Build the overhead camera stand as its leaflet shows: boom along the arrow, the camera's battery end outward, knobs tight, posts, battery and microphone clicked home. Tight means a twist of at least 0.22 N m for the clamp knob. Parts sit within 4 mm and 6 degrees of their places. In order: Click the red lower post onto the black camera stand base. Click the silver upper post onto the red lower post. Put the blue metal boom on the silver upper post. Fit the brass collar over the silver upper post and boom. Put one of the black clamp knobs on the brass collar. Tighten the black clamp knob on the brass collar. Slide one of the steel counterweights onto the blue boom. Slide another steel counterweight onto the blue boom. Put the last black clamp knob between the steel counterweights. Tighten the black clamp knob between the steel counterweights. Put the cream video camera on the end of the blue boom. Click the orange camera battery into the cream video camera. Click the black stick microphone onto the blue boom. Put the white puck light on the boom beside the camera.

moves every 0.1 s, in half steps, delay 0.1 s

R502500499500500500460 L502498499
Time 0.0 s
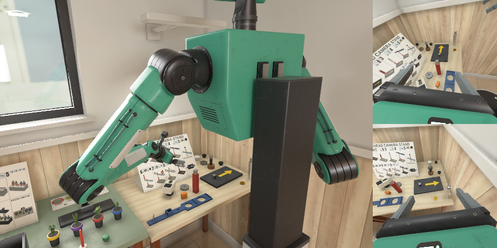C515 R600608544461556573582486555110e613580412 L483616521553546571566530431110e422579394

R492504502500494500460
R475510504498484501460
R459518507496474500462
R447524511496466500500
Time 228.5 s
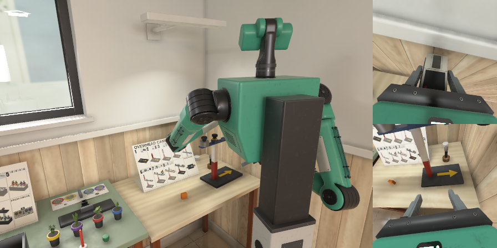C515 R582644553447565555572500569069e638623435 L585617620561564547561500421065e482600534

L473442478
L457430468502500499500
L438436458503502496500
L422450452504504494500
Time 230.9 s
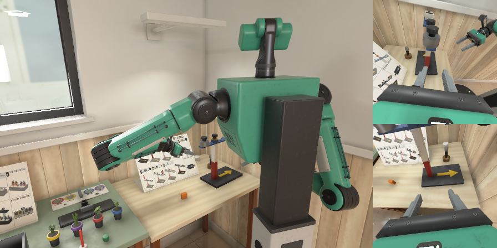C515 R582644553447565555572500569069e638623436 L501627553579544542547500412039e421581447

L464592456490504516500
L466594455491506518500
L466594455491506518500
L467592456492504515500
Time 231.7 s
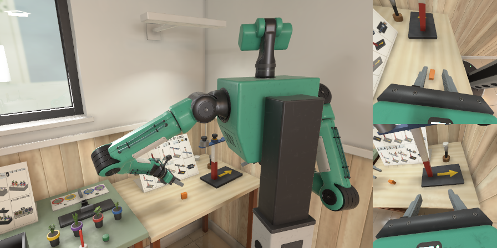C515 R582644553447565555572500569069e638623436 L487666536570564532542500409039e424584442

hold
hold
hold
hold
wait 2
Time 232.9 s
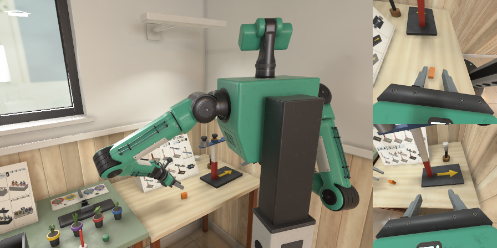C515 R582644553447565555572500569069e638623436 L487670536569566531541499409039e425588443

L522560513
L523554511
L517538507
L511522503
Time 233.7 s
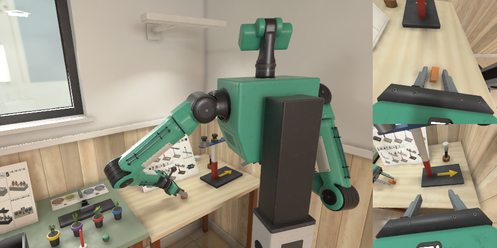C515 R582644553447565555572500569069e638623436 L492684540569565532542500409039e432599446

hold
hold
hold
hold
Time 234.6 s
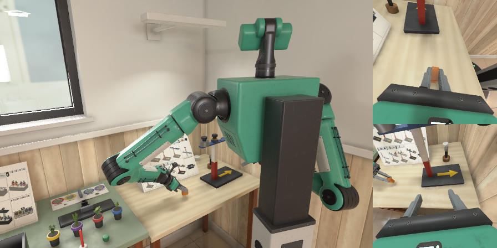C515 R582644553447565555572500569069e638623436 L495676541568566532542500409018e430596446

L558408517500498500500
L562408516500496500500
L563410513
L564410515499498498500
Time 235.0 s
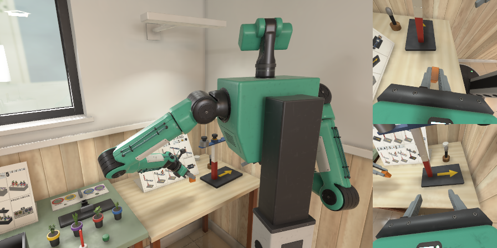C515 R582644553447565555572500569069e638623436 L507657545567566534545501411018e426590449

L565410517499498498500
L565412517500496500500
L565412518
L566414520500496500500
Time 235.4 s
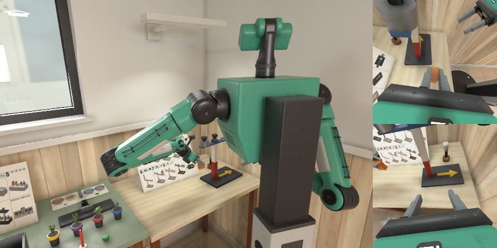C515 R582644553447565555572500569069e638623436 L520638548566566535546501411018e426591455

L567418526500496500500
L569420530502496499500
L574424534502496499500
L576430540500496500500
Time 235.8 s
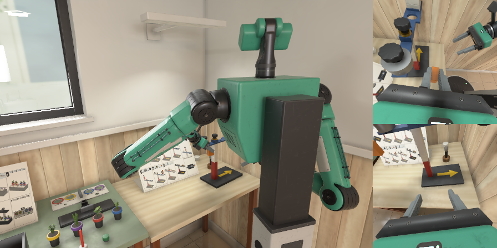C515 R582644553447565555572500569069e638623436 L536618555566566537549501413018e435602472

L576438549500494500500
L577446555500494500500
L578458561500494500500
L577468568502494499500
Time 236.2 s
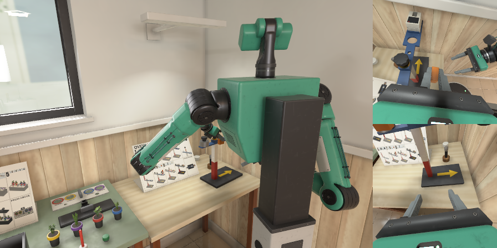C515 R582644553447565555572500569069e638623436 L553607567564566540552500415018e450610495

L577474571502494499500
L576476574500494500500
L573478577500494500500
L569480579500494500500
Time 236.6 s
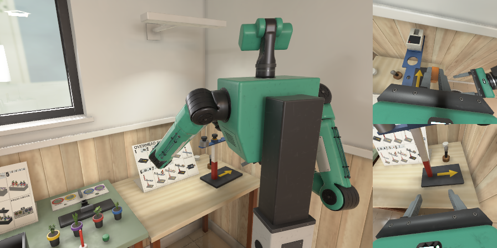C515 R582644553447565555572500569069e638623435 L569602584562566542556500417018e468611515

L568484580502494499500
L567486583502492499500
L565488584502492499500
L561492579502494499500
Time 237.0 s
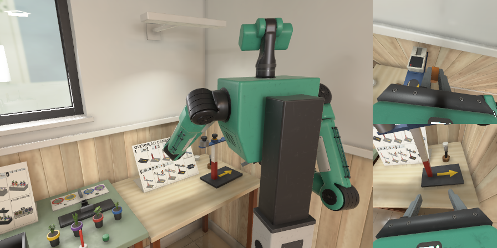C515 R582644553447565555572500569069e638623435 L583599599560566545559500420018e480608526

L548500563500496500500
L531506543500496500500
L513504520
hold
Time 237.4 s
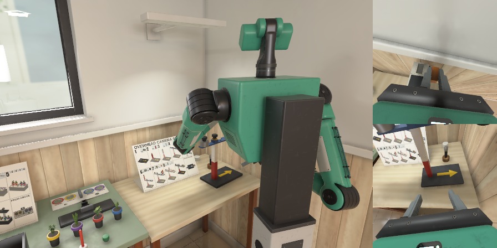C515 R582644553447565555572500569069e638623435 L593600612559566546562500421018e493603535

hold
hold
hold
hold
L498500496
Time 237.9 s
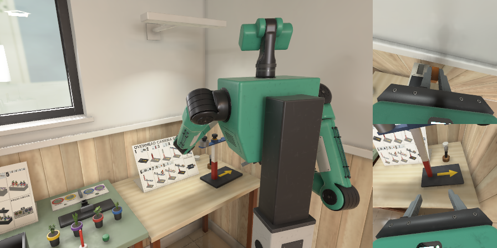C515 R582644553447565555572500569069e638623435 L592600612559566546562500421018e493603535

hold
hold
hold
L497498515502500499500
L492500533
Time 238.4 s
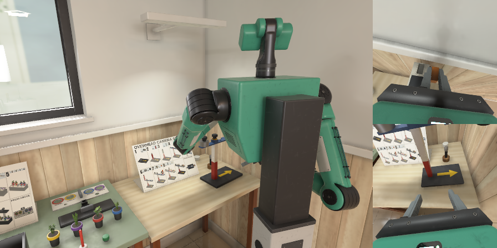C515 R582644553447565555572500569069e638623435 L592600612559566547562500421018e492603535

L491502547502500499500
L491504552
L492508538502502499500
L496514518
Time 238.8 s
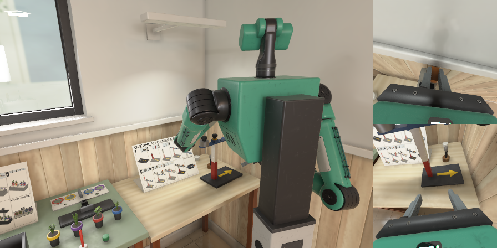C515 R582644553447565555572500569069e638623435 L590601623560565547562500421018e494600538

L497510504
hold
hold
hold
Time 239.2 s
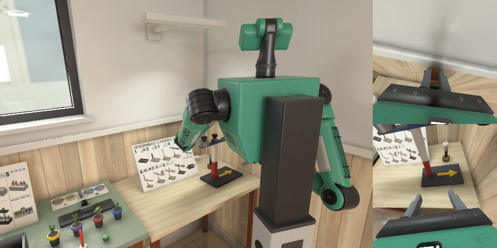C515 R582644553447565555572500569069e638623435 L590603624560565547561501421018e494600537

L499500498
L501504497
L501508497
L500508496
L498506496
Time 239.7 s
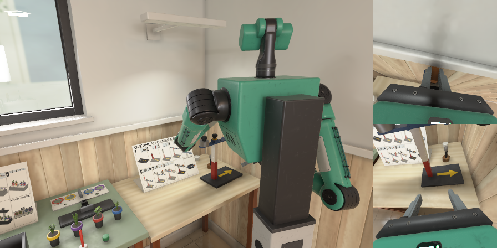C515 R582644553447565555572500569069e638623435 L590605624560565547561501421018e494601537

L499508498
L499506498
hold
hold
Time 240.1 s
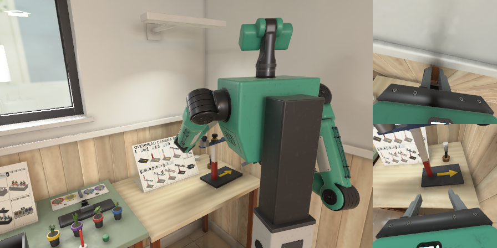C515 R582644553447565555572500569069e638623435 L590606624560565547561501421018e494602536

hold
L499502498
L499506498
L499510498
L499514498499498503500
L499514498
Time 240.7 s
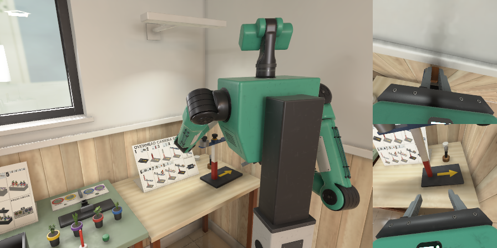C515 R582644553447565555572500569069e638623435 L590608624560565547561501421018e494602536

L498512496
L498514496
L499518498498500501500
L499522498
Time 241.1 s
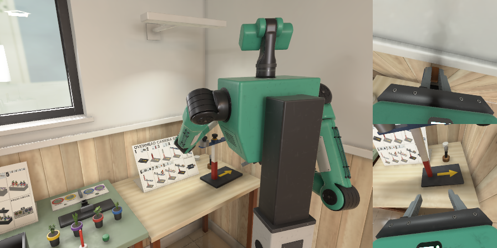C515 R582644553447565555572500569069e638623435 L590609624560564548562501421018e494603535

L499524498
L499524498
L499528498
L500500500500500500500
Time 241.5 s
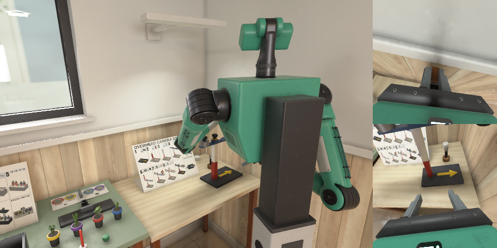C515 R582644553447565555572500569069e638623436 L590609624560564548562501421018e494603535

L499500498499500503500
hold
hold
hold
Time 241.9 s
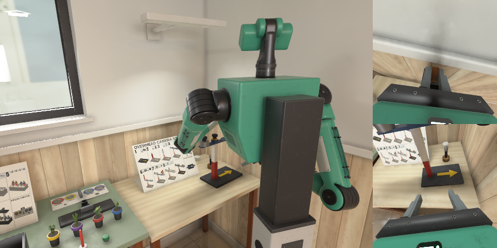C515 R582644553447565555572500569069e638623436 L590609624560564548562501421018e494603535

hold
L499498498500500500500
hold
hold
hold
hold
L501500497500500500510
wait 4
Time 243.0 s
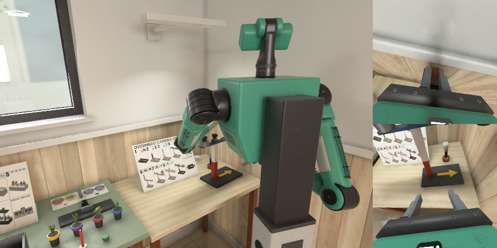C515 R582644553447565555572500569069e638623435 L590609624560564548562500421018e494603535

hold
hold
hold
L499498498
L499494498499500503500
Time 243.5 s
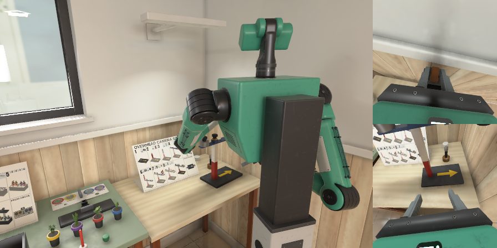C515 R582644553447565555572500569069e638623435 L590609624560564548562500421028e494603535

L499494498499500503472
hold
hold
hold
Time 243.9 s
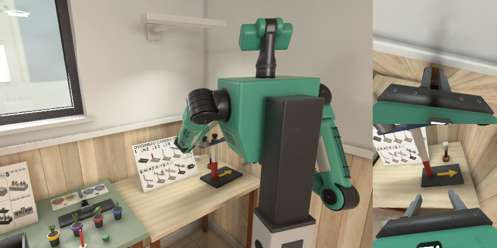C515 R582644553447565555572500569069e638623435 L590609624560565547562501421018e494602536

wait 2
L501500497
L501504497
L501508497
L501512497
L501514497
L501518497
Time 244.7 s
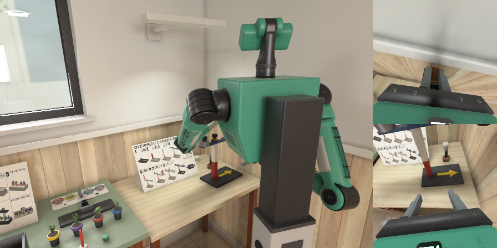C515 R582644553447565555572500569069e638623435 L590609624560564548562501421018e494603535

L501522497
L499526498
L499526498
L499526498496500502500
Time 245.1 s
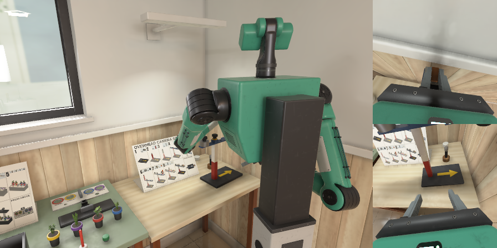C515 R582644553447565555572500569069e638623436 L590609624560564548561501421018e494603535

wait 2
L499512498
L499500498
L499496498
L501496497
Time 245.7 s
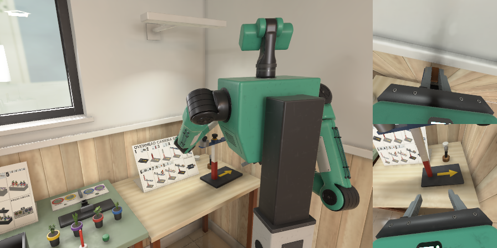C515 R582644553447565555572500569069e638623436 L590609624560565547561500421018e494602536

L501496497
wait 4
L501496497
hold
hold
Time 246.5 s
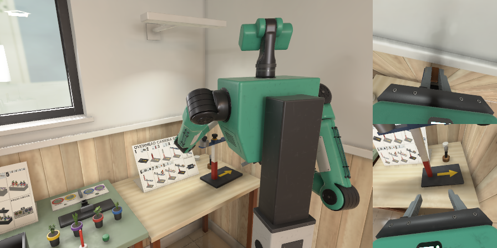C515 R582644553447565555572500569069e638623435 L590609624560565547562500421018e494602536

L501490497
L501486497
hold
hold
hold
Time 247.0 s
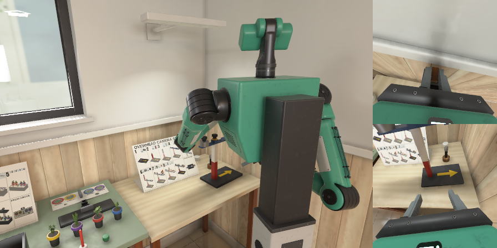C515 R582644553447565555572500569069e638623435 L590608624559566547562500421018e494601537

L501498497
L501502497
L501504497502502499500
L499506498
L500508500
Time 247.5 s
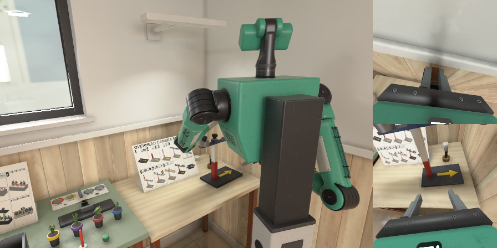C515 R582644553447565555572500569069e638623435 L590609624560565547561501421018e493602536

L501508497
L501512497
L499516498
L499518498
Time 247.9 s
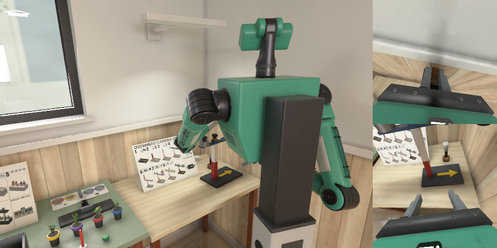C515 R582644553447565555572500569069e638623435 L590609624560564547561501421018e493602536

L499522498
L499524498
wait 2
L499512498
L499502498
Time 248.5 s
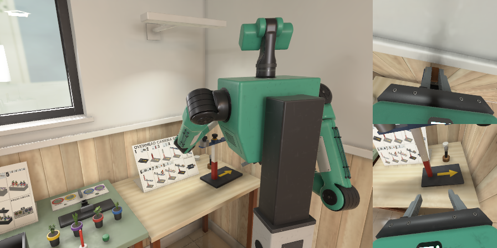C515 R582644553447565555572500569069e638623436 L590609624561564547561501421018e493602536

L500498500
L501498497
L501498497
hold
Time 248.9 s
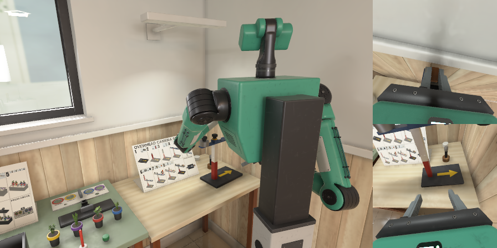C515 R582644553447565555572500569069e638623436 L590609624560565547561501421018e493602536

hold
L501492497
L501488497
hold
hold
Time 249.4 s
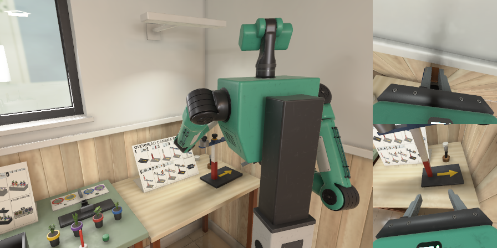C515 R582644553447565555572500569069e638623435 L590608624560565547561501421018e493602536

hold
L501498497500500500500
hold
hold
hold
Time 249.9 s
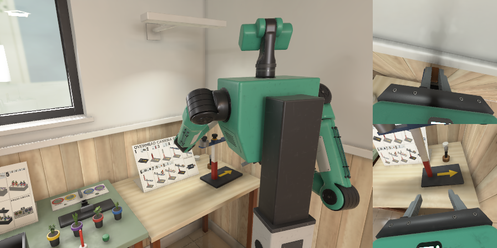C515 R582644553447565555572500569069e638623435 L590608624560566546561501421018e494601536

L499498498500500500512
hold
hold
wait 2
L498498496
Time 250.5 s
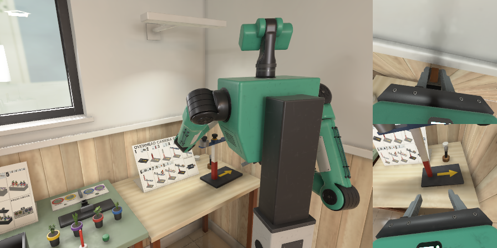C515 R582644553447565555572500569069e638623435 L590608624560566546561501421030e494601537

L498498496502500499500
hold
L499500498501500497500
hold
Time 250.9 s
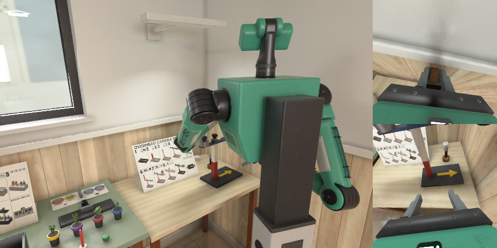C515 R582644553447565555572500569069e638623435 L590608624560565547561501421030e493602536

hold
L500482496501500502500
L500468496500500504470
L501474497
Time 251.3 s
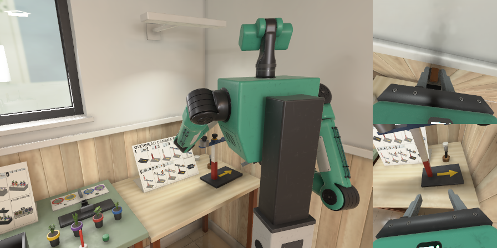C515 R582644553447565555572500569069e638623435 L590605624560565547561501421019e493600537

hold
hold
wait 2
L498500496
L498506496499500498500
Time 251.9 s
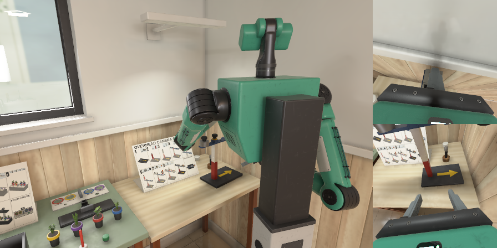C515 R582644553447565555572500569069e638623435 L590604624559566547561501421000e493600538

L498510496
L498510496
L498510496
L499514498
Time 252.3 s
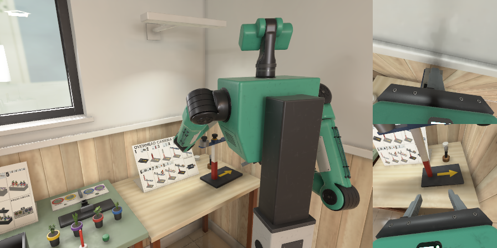C515 R582644553447565555572500569069e638623435 L590606624560565547561501421000e493601537

L499518498
L500522500
L498528501
L497532499
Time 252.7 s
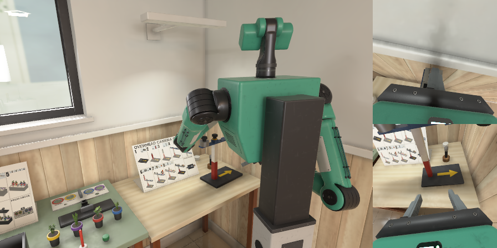C515 R582644553447565555572500569069e638623436 L590606624561564547561501421000e493601536

L497536499
L498540501
L498544501
R501500502 L501500502500500500500
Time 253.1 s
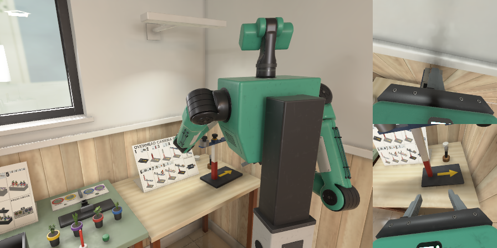C515 R582644552447565555572500569069e638623436 L590606623562562548561501421000e493602536

hold
hold
hold
hold
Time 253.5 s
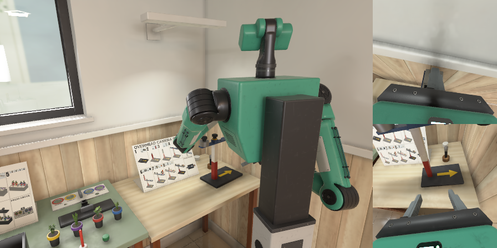C515 R582644553447565555572500569069e638623436 L590606624562562548561501421000e492602536

hold
L497502499496500505500
L496498500493500508530
L497498499495500507500
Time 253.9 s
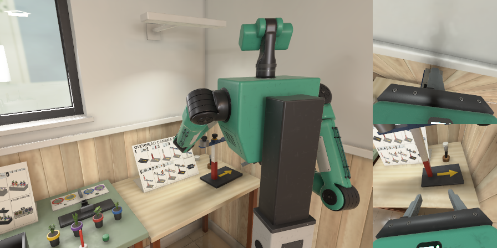C515 R582644553447565555572500569069e638623435 L590606624560565547561501421004e493600537

hold
hold
L500496496
hold
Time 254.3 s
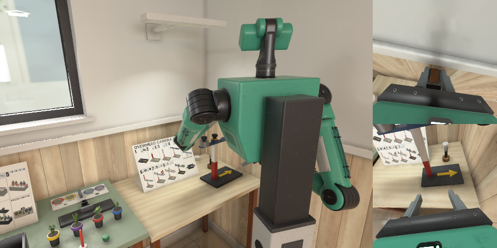C515 R582644553447565555572500569069e638623435 L590606624559566546561501420030e493600538

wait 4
L501498497
hold
hold
hold
L502504499499498498500
L502512499501498497470
hold
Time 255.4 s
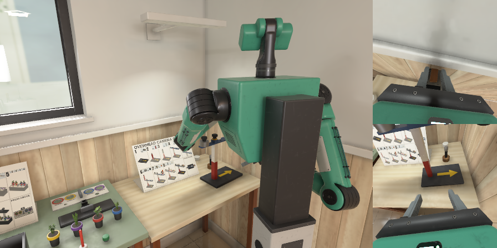C515 R582644553447565555572500569069e638623435 L590607624560566546561500421030e493600537

L499502498
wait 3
L499496498
L499494498
L499492498
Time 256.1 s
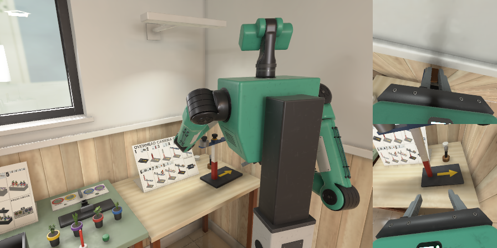C515 R582644553447565555572500569069e638623435 L590607624560565547561500421018e493601537

L499490498
hold
hold
hold
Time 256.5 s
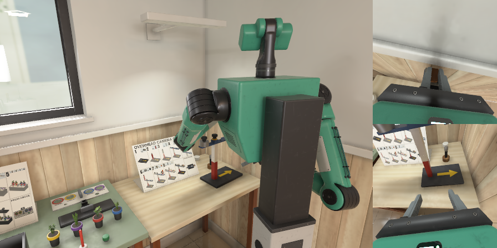C515 R582644553447565555572500569069e638623435 L590606624560565547561500421018e493600537

L501498497
L501500497
L501502497
hold
hold
